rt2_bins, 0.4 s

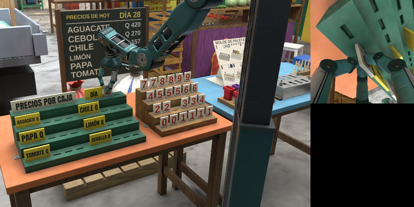R 495 -285 187, 16 23 -96, 35 90 27, 2, tips 0 -7 151, 12 7 153, -6 3 152. Base. Camera 60 1063 709, 14 -91 -39, -99 -16 2

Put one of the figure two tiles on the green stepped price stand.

0 128 128 128 128 128 128 255 128 122 131 134 132 132 121 132 132 128 128 128
